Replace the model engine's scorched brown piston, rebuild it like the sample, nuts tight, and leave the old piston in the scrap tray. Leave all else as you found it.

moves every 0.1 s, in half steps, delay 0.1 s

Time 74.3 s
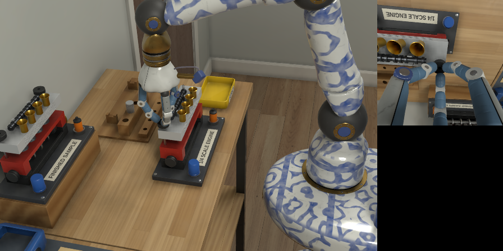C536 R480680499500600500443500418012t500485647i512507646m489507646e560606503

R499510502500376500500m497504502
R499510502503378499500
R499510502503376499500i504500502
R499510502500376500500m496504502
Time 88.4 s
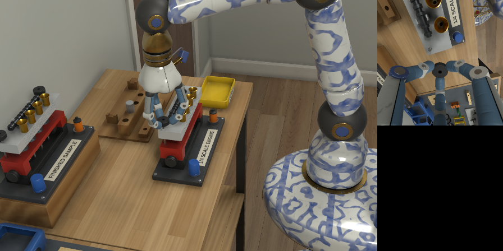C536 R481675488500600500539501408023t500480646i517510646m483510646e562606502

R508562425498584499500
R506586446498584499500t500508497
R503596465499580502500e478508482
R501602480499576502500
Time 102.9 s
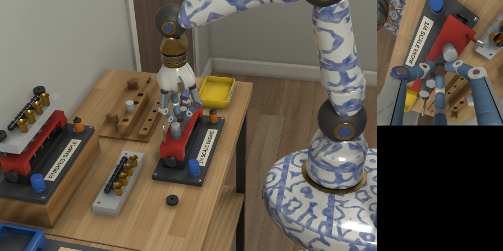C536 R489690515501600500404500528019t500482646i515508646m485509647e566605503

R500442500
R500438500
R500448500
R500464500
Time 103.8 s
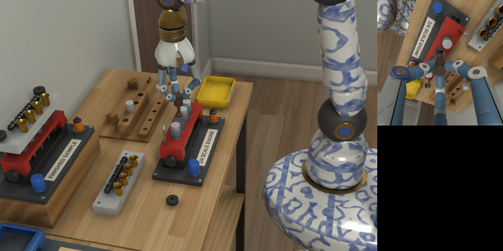C536 R489674515500600500404500528019t500482646i515508646m485509647e569604503

R518500546t500504498i495498498m505496497
R530498571
R539498589
R542500595
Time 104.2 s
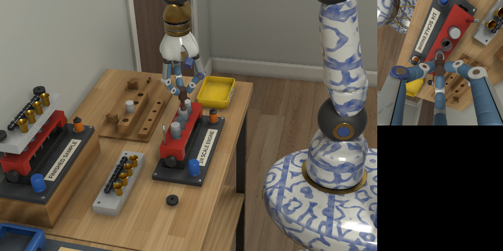C536 R492674524500600500404500528018t500482646i514508646m486508646e571604504

R541500597
R541500597i495497498m506497498
R541500597t500504498i494497497m506497497
R541504597t500505498m507496497
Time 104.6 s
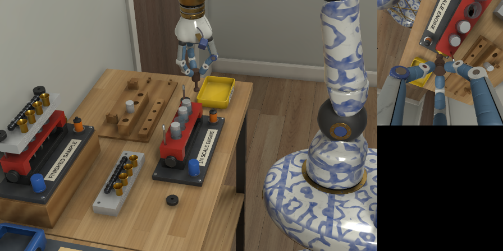C536 R501674545500600499404500528018t500482646i514508646m485508646e572604507

R541508597i493497497
R540520594m507496496
R537534588t500505498
R531556573i494497497m507496497
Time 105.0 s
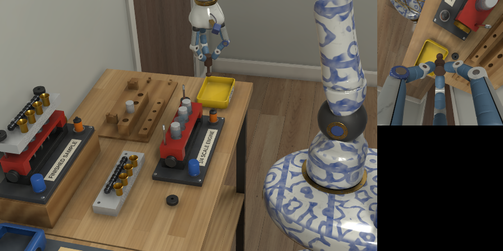C536 R509676566500600499404500528018t500482646i514508646m486508646e569605511

R524572556i493496497m507496497
R513566532
R505548512
R503526504
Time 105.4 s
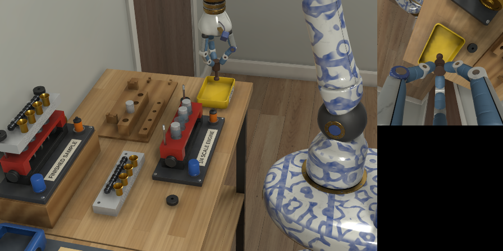C536 R514690578500600500404500528018t500482646i514508646m486508646e564607517

R500508500t500504498i495497497m506496497
R499500497500498500500t500503499i496498498m505497498
hold
hold
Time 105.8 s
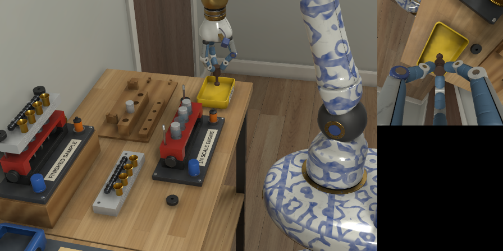C536 R514693578500600500404500527018t500482646i514508646m486508646e563607517

R500516500
R500532500
R499534502
R500526500
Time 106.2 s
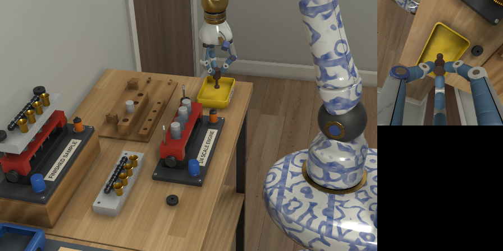C536 R514697578500600500404500527018t500482646i514508646m485508646e562608518

R500522500
R500518500t500503499i497498499m504498498
R500510500t500501500i499499500m501499500
Rt500499500i501500500m499500500
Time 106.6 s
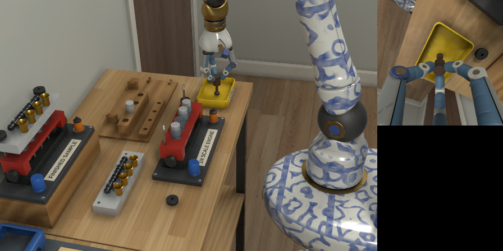C536 R514702578500600500404500527018t500482646i514508646m485508646e561608519

Rt500499500i501501500m499501500
Rt500498500i502501500m498501500
Rt500497500i502502500m498501500
Rt500495500i505503500m494503500
Rt500497500m495503500
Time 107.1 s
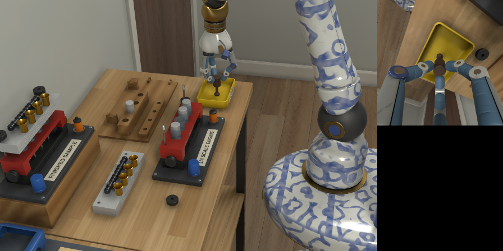C536 R514702578500600500404500527023t500479646i517509646m483509647e561608519

Rt500498500i504502500
hold
hold
hold
R500480500
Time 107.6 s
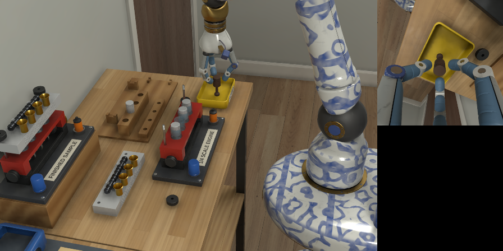C536 R514702578500600500404500527033t500476646i521512646m478512647e561608519

R496460498t500502500i498499500m502499500
R477446488t500503499i496498498m505498498
R453446477t500501500i499499500m502500500
R429462467t500502500i497498499m504498499
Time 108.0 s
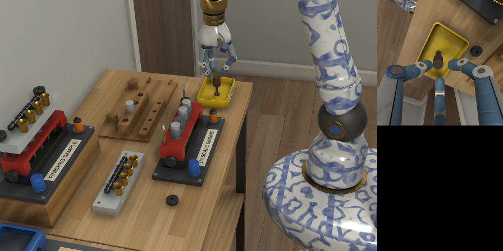C536 R512695577500600500404500527030t500477646i520511646m480511646e562608518

R413482458t500500501i501500501m499501501
R408496455
R408500455i501501501
R408500455m499500500
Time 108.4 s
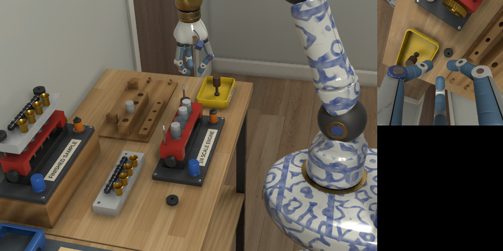C536 R495690569501600500404501527028t500478647i519511646m481511646e555610517

R408502455
R406502455
R408502455
R409504454
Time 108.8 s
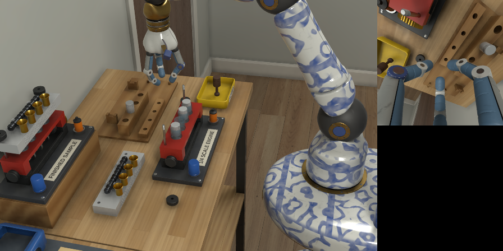C536 R475690559501600500404501527029t500478647i520511647m481511647e544615517

R411506455
R426508465
R448508474
R473504488
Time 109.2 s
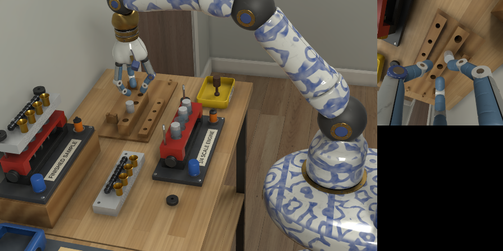C536 R457691549501600500404501527029t500478647i520511647m481511647e531624517

hold
R500500500
hold
hold
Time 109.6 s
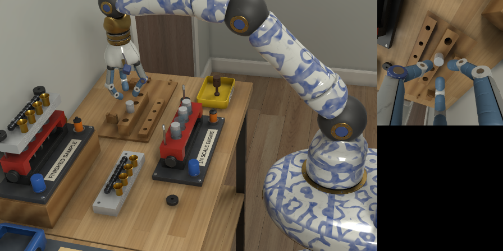C536 R454692548500600500404500527029t500478647i520511647m481511647e529626517

hold
hold
R501498503
hold
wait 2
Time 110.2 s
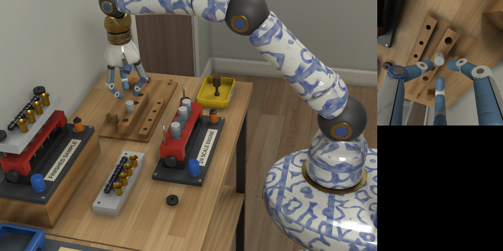C536 R454692548500600500404500527029t500478647i520511647m481511647e529626517

R502514501t500501500
R503528499i499499500m501500500e498498490
R503530499e498500490
R502526501
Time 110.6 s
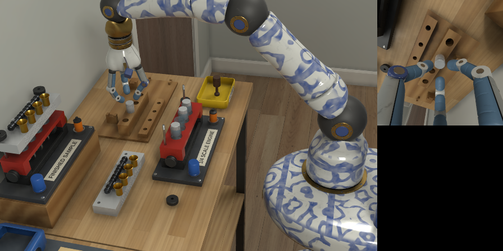C536 R454696548500600500404500527028t500478647i519511647m481511647e529626516

R502522501
R500520500t500503500i497499500m502499500
R500512500502502501500t500505500i496498500m504497500
Rt500505500i495498500
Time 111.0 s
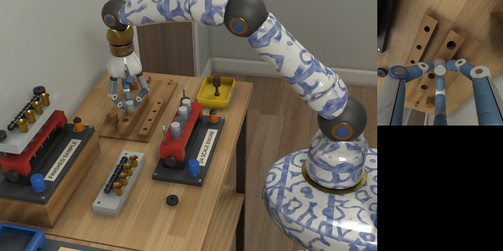C536 R454700548500600500404500527025t500480647i518510647m482511647e528626516

Rt500504500i496498500m504497500
Rt500503498i496497498m504498498
Rt500506496i492495495m508496495
Ri492495495
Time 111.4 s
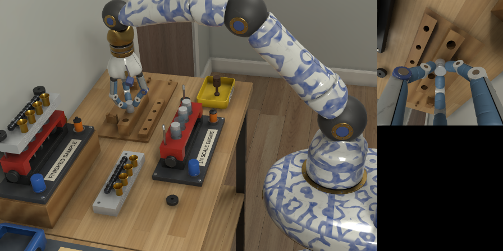C536 R454700548500600500404500528019t500483647i515509647m485509647e528626516

R500496500
R500478500t500506498m507496497
R501460498
R503446499
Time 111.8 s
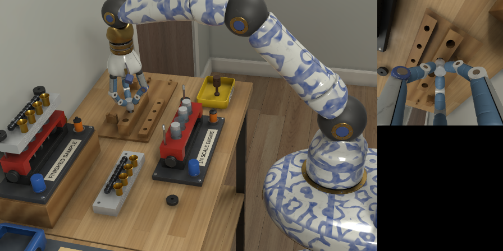C536 R454697548500600500404499528018t500484646i514508646m485508646e528626516

R504438497
R518428483
R539424462
R561434442
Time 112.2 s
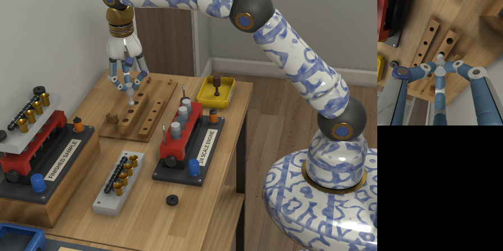C536 R457683545499600500404499528018t500484646i514509646m485508646e531623515

R573454432
R577470423
R581480421
R581488421
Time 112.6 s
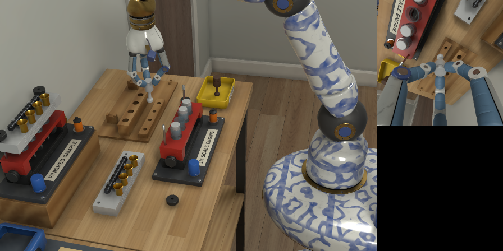C536 R473674530499600501404499528018t500484646i514509646m485508646e548611507

R576494425
R560498439
R540498460
R519500481
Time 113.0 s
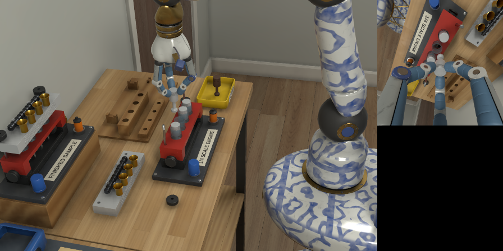C536 R487673517499600501404499528018t500484646i514509646m485508646e567605503

hold
R500502500
R500500500498498499500
R500500500
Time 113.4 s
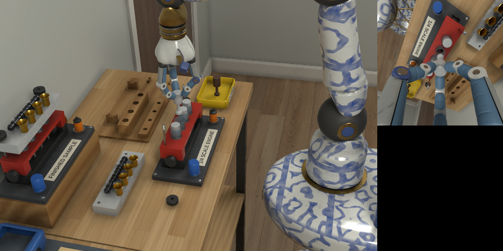C536 R489673515500600501404500528018t500484646i514509646m485508646e569604502

hold
hold
hold
R500514500
R501530498501500498500
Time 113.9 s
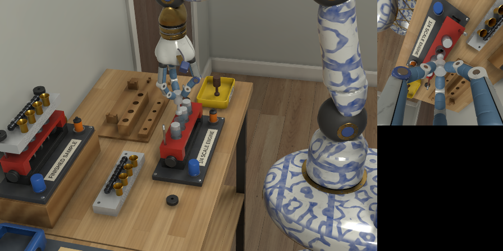C536 R489673515500600500404500527018t500484646i514509646m485508646e569604502

R501542498
R500546500
R502540501
R500530500
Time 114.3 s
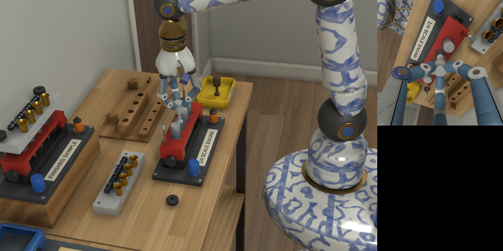C536 R489681515501600500404501527018t500484646i514509646m485508646e568605502

R500520500
R500514500
R500506500
R500502500
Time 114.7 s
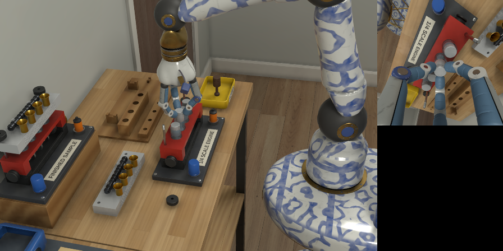C536 R489686515501600500404501527018t500484646i514509646m485508646e567605502

hold
hold
R500506500i494495497
R500514500
R500516500
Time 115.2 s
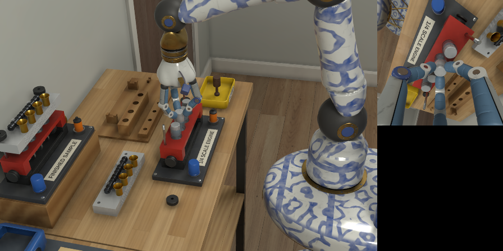C536 R489687515501600500404500527018t500484646i514508646m485508646e567605502

R500514500t500504498i495497498m505497498
R500508500t500502499i498499499m502499499
R500502500500502500500t500499500i500501500m499500500
Rt500499500i501501500m499501500
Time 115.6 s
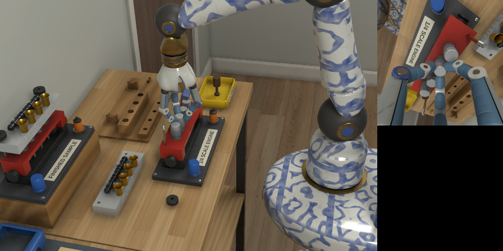C536 R489690515501600500404501527018t500483646i515508646m485509646e566605502

Rt500498500i502501500m498501500
Rt500498500
hold
R500496500t500498500
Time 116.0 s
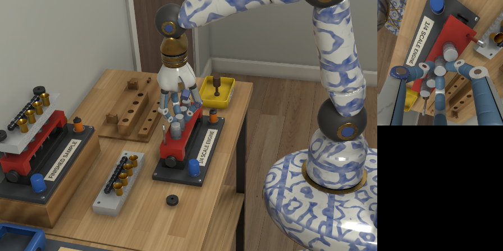C536 R489690515501600500404501528023t500481646i517510646m483510646e566605502

R502484501i501501500
R502468501499500502500t500497500i503501500m498501500
R499450502t500492500i507504500m493504500
R499438502t500491500i508505500m491505500
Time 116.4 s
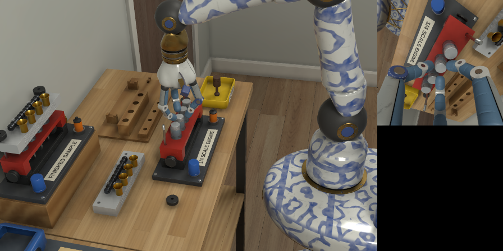C536 R489687515500600500404500528026t500479647i518510647m482510646e567605502

R495444504
R493458505
R494480503
Ri501500500
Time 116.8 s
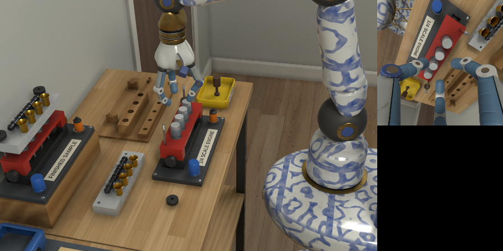C536 R488675516500600500404500528044t500470647i526515647m474515646e568605502

hold
hold
R483500489t500494500i505503500m495503500
R466500475500498500500t500488500i510506500m490506500
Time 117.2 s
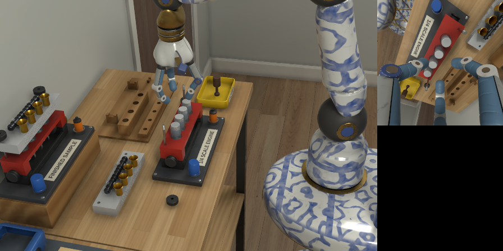C536 R488675516500600500404500528045t500469647i526515647m473515646e568605502

R443504458t500484500i514508500m486508500
R429506446t500483500i515509500m485509500
R422512442t500485500i514508500m486508500
R421518440
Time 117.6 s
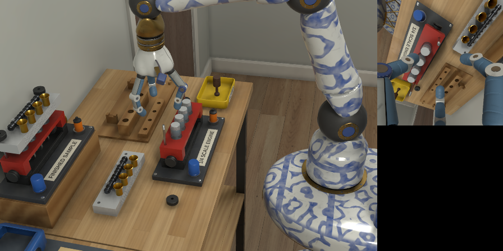C536 R475675506500600500404500527082t500450647i542524647m458524647e558607501

R423526441
R425534444
R432544450
R439556454
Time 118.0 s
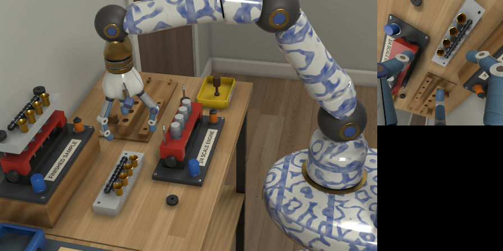C536 R459682494501600500404501527096t500444647i548528647m451528646e541615497

R450572462
R463580471
R481568485
R491550495
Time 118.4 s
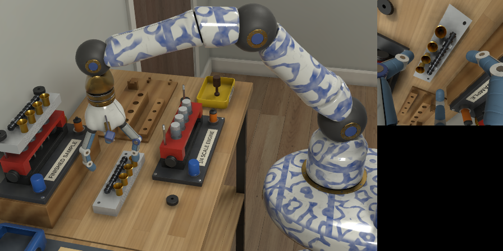C536 R449697486501600500404501527097t500444647i549528647m451528646e530623494

R498524499
hold
hold
hold
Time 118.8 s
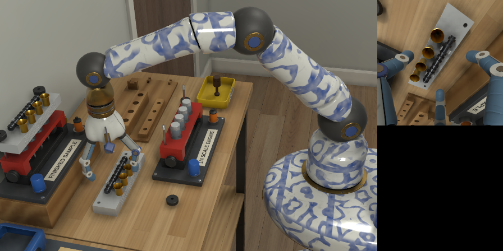C536 R449702486500600500404500527097t500444647i549528647m451528646e528624493

R502518501
R502538501
R502546501
R500544500t500504500i498499500m503498500
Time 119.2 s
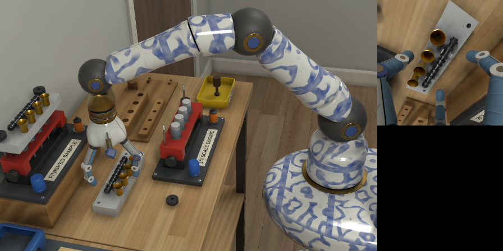C536 R449707486500600500404500527097t500444647i549528647m451528646e528625493

R500540500t500509500i493496500m508496500
R500532500t500512500i490494500m511494500
R502518501t500510500i490494500m511494500
Rt500511500i490494500m510494500
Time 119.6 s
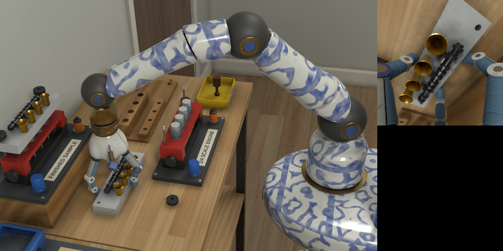C536 R449715486500600500404500527078t500454647i541524647m459524646e526627493

Rt500502500i497498500m503498500
R500500500500502500500t500506498i493494498m507494498
Rt500511497i488491496m513490496
R500500500500500500500t500512498i488491497
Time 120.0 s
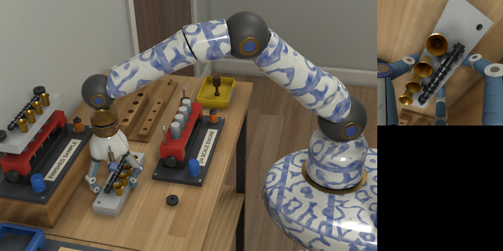C536 R449715486500600500404500528072t500455646i537522646m464523646e526627493

Rt500516497i488490497m513489497
Rt500517497i490490498m509489498
Rt500515498i492489498m508488498
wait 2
R500486500i493488497m507487497
R500470500
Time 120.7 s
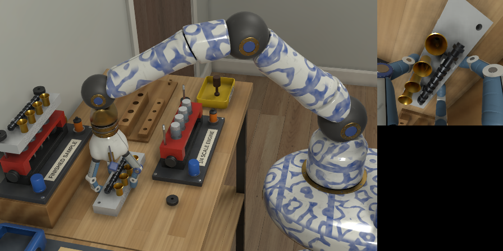C536 R449715486500600500404500528066t500455647i533521646m468521646e526627493

R502446501t500516497i494488498m506488498
R504428502
R508416506i489492497m512492497
R512412511
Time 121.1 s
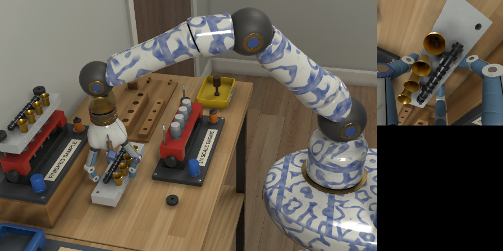C536 R449705486500600500404500528066t500454647i533520646m467520646e528624493

R518410517
R526412523i491490497m507491497
R538422531
R546434541
